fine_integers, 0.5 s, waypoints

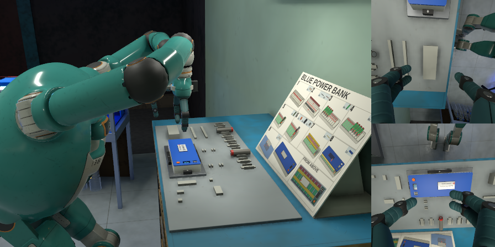R 425 -48 139, 0 0 -100, -20 98 0, 60, tips 0 -39 138, 12 38 139, -12 38 139. L 355 209 99, 0 0 -100, -98 -20 0, 86, tips 0 52 146, 12 -51 147, -12 -51 147. Base. Camera 512 -1047 481, -7 94 -32, 100 7 -2
42550,-4818,13893,3129,-31216,27,6016,0,-3916,13763,1152,3812,13851,-1152,3810,13859,35517,20851,9883,-24283,19875,43,8591,0,5192,14589,1152,-5084,14661,-1151,-5133,14651,0,0,0

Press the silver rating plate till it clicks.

done
